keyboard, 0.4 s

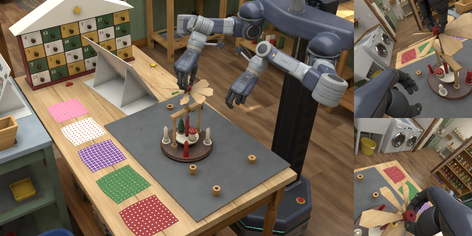R 43 847 1354, 0 100 -2, -62 -1 -79, 19, tips 15 29 124, 24 63 125, 7 63 125, -10 43 56, -22 42 51. L 227 914 1336, -12 99 12, 68 0 73, 26, tips 15 -26 125, 24 -67 125, 7 -67 125, -10 -40 66, -22 -39 60. Base. Camera 1166, 0 60 80, 100 0 0

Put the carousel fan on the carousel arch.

R> f27 k1 x15
